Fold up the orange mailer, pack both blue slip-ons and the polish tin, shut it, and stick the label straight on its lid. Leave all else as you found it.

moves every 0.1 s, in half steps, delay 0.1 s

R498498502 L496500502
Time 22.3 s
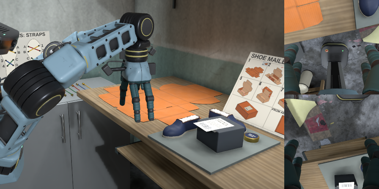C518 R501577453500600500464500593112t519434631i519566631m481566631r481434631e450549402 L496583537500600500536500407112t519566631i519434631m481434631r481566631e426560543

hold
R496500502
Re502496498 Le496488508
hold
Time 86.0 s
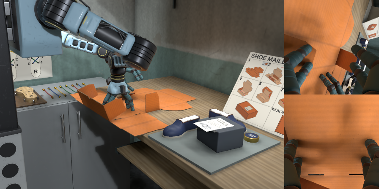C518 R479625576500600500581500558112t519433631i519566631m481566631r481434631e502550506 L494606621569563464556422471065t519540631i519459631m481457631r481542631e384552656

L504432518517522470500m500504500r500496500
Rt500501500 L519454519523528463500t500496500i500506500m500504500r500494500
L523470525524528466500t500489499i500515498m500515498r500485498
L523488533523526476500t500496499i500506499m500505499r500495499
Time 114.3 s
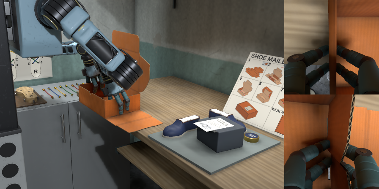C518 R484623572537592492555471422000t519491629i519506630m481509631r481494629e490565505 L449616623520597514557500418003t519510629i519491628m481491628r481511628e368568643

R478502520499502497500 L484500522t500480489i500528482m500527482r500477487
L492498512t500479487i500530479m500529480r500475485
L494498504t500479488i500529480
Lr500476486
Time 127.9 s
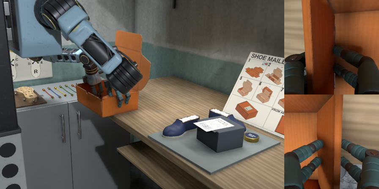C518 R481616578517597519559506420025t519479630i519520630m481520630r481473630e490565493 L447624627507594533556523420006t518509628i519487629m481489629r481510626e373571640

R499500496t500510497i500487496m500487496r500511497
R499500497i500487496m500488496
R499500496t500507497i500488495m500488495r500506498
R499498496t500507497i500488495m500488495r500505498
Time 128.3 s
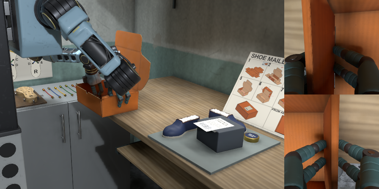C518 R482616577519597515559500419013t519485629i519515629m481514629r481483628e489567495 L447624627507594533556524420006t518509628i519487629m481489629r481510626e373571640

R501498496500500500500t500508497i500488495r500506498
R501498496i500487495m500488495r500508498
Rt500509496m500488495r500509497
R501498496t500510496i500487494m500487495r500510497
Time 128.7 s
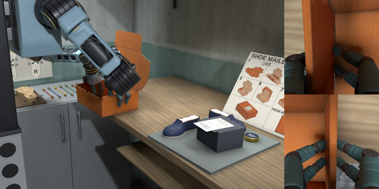C518 R482616576520597515559500419011t519486629i519512628m481512628r481483628e489567494 L447624627507594532556523420006t518509628i519487629m481489629r481510626e373571640

Rt500511496i500486494m500487494r500511496
Rt500512495i500485493m500486493r500512495
hold
Rt500516494i500481491m500482491r500515494
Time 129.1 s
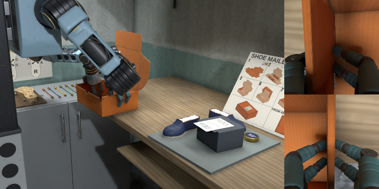C518 R483616576520597514559500419005t519488628i519509627m481509627r481487627e489567494 L447624627507594532556523420006t518509628i519487629m481489629r481510626e373571640

R497498501t500516494i500480490m500481491r500515494
Rt500516493i500479489m500480490r500516493
Rt500517491i500478487m500479488r500517492
Rt500518491i500477486m500478487r500518491
Ri500476485m500477486r500519490
Rt500519490i500475484m500476485
Ri500474483m500475484r500520489
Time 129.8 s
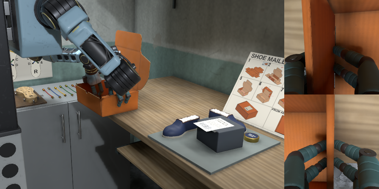C518 R482616576520597515559500419003t518490628i519509628m481508628r481489627e489567494 L447624627507594532556523420006t518509628i519487629m481489629r481510626e373571640

Rt500520489i500473482m500474483r500521488
R500498500t500521488i500472481m500473482r500522487
Ri500471481m500472482r500523487
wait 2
R501492498 L498500499
R502484501 L503486499500500500500
R512476508 L513476506498500499500
R526472517498502499500 L526470517495500496500i500508497r500499500
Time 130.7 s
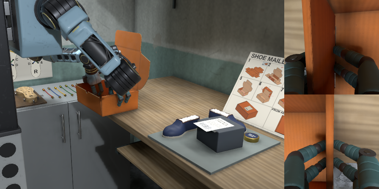C518 R483615576519597514559500419003t518489628i519508628m481508628r481489627e489567494 L447624627507594532555523420006t518509628i519487629m481489629r481511627e373571640

R545474534497502497500 L549470536492500493500r500498500e524486517
R565478551495504496500 L569478553489502490500m500506497e533484520
R580486563493504496500 L585484567485502489500t501500500i500504499m500502499r500502501
R583492566493504496500 L588492570483502488500t500499500m500503499r500500501
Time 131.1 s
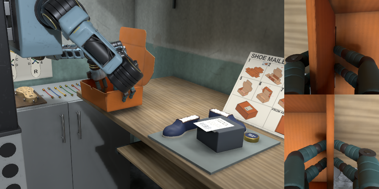C518 R489611580521597513558498419003t518489628i519508628m481508628r481489627e491565498 L453619631509595528556519419006t518510629i519488629m481489629r481511627e376570641

R572496556495504496500 L575494559485500489500t500498499i500506498m500505498r500499500
R554498541497504495500 L557496543489500490500t500496498i500507497m500506497r500496498
R530498523 L532496523
L516496510t500494498i500508497m500508497r500495498
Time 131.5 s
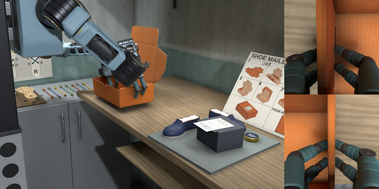C518 R501611590522597509557494418003t518490628i519509628m481508628r481489627e492563508 L466619641514597520556509418006t519510629i519488629m481489629r481512628e382568643

hold
R500500500
hold
hold
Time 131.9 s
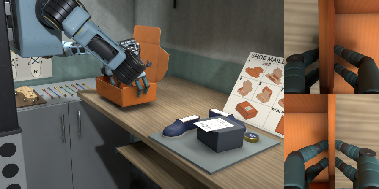C518 R503611591524597509556494418003t518490628i519509628m481508628r481489627e493562510 L468618643516597519556507418005t519510629i519489629m481489629r481511627e383568643

B502497500
B506487500
B512472500
B518459499
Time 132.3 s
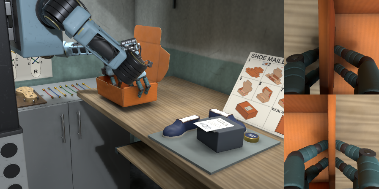C518 R505610590524597508556493418003t518490628i519509628m481508628r481489627e494562509 L470619642517597519556506418005t519510629i519488629m481489629r481511627e385568642

B522451499
B524447499
B524448499
B521455499
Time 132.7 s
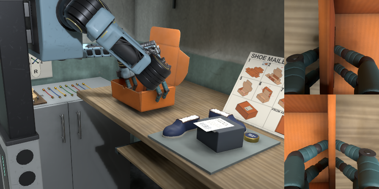C518 R524611578523597509556494417003t518490628i519509628m481508628r481489627e512562497 L489619630516597519556507417005t519510629i519489629m481489629r481511627e404568631

B516465500
B510479500
Li500507498r500495498
Ri500471479r500522488
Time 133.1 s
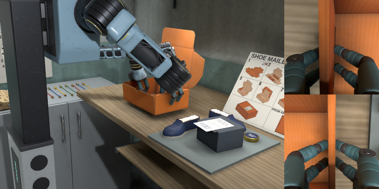C518 R539611569523597509556494417003t518490628i519509628m481508628r481489627e526563489 L504618621516597519556507417005t519510629i519489629m481489629r481511627e417568622

hold
hold
hold
hold
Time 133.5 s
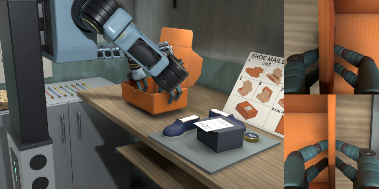C518 R537611570524597508556493417003t518490628i519509628m481508628r481489627e526563489 L502619622517597519556507417005t519510629i519488630m481489629r481511627e418568622

hold
hold
hold
R497508495 L499508497
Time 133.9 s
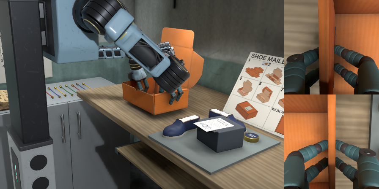C518 R538611570524597509556494417003t518490628i519509628m481508628r481489627e526562489 L503619622516597519556507417005t519510629i519488630m481489629r481511627e418568622

R501518492500502500500 L502516494500502500500
R501526492 L503524492
R500526494 L502524494
R499522497 L501522496
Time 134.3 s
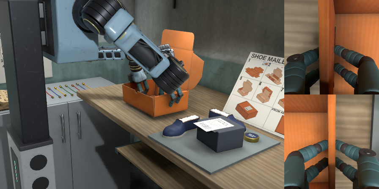C518 R538614569523597508556494417003t518490628i519509628m481508628r481489627e526563488 L503621621516597519555507417005t519510629i519489630m481489629r481511627e418568622

R498516499 L499516497
Lm500507497r500494497
L499504497t500496499i500505499m500505499r500496499
Lt500495498i500506498m500506498r500495498
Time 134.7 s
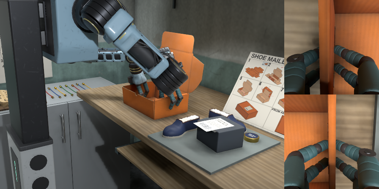C518 R538616569524597508556494417003t518490628i519509628m481508628r481489627e525564488 L503623621517597519555507417005t519510629i519489630m481489629r481511627e418569621

R498500499 Li500507498m500507498
Li500508497m500508497
hold
R496500499501500498500t500516492i499476485m499479487r499514494 L494502498501500498500t500496499i500507498m500507498
R491502497504500495500t500512495i499482490m499485492r499507498 L487502496502500494500i500506498m500506498r500497498
R489504496508500490500t500509497i499487493m499489495r499503500 L483502494506500489500i500505498r500497499
R489508496512498483500t500507498i499489495m499492497r499500501 L485504493510500482500m500505498
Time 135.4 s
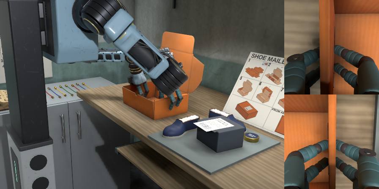C518 R538616569524597509556494417003t518490628i519509628m481508628r481489628e525564488 L503623621517597519555507417005t519510629i519488630m481489630r481510627e417569621

R492512497515498475500t500506498i499492496m499495498r499498501 L491504497514500477500r500498499
R496516499518498472500t500505498i499494497m499497499r499497501 L496504499518502472500t500496498m500504499
R496522499518498470500i499495497m499498499r499497500 L498502499520502471500
R498524499520498471500t500504499i499496498m499499500r500503498e478524472 L500502500520502471500
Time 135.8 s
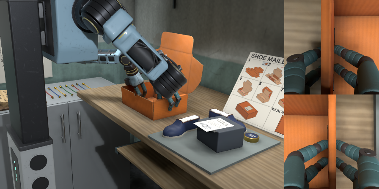C518 R537617569534593516556494417005t519489629i519510629m481509628r481486629e524566484 L502623621528593525556506417006t519510630i519488630m481489630r481510626e411570621

R498526499517498474500t500503499i499496498m499500500r500503498e471528473 L499500502520502473500
R500526500516500478500i499496499m499500500r500502499e468528477 L499500502517502474500t500498499m500506498r500499500
R500524500512500483500i499497499m499499500e470524482 L499502502514504477500
R500518500508500488500i499497499m499499500r500499500e475520487 L497506501511504480500
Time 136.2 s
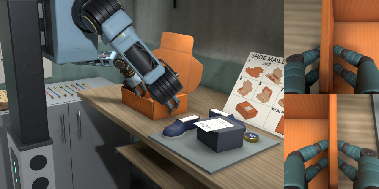C518 R537621569547585525556494417005t519489629i519510628m481510629r481487628e520569480 L502622621538586534556507418006t519509629i519487631m481487631r481510627e407570620

R501516498i499497499m499499500e480516491
R501516498503500492500t500501500m500497498 L497510503i500508497
Rt500503500i500495499m500495498r500502500
Rr500502500
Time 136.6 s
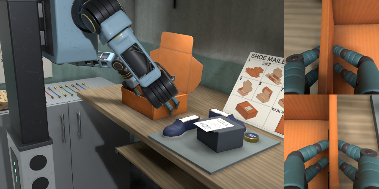C518 R537621569549583527556494417006t519489629i519511629m481510629r481486628e517572479 L502622621541583537557508418007t519509629i519486631m481487631r481510627e406570620

hold
Rm500496499r500501500 Lt500499500
R501516498 L497512503
R501518498 L497516503
R501522498e486512491 L495522503
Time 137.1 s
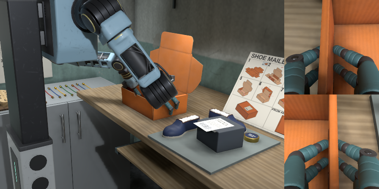C518 R537621569550582527556494417006t519489630i519511629m481510629r481487628e517572479 L502622621541583537557508418007t519509629i519486631m481487631r481510627e406570620

Re484512492 L495524503i500509496m500508496r500501501
Lm500508497
R501522498
hold
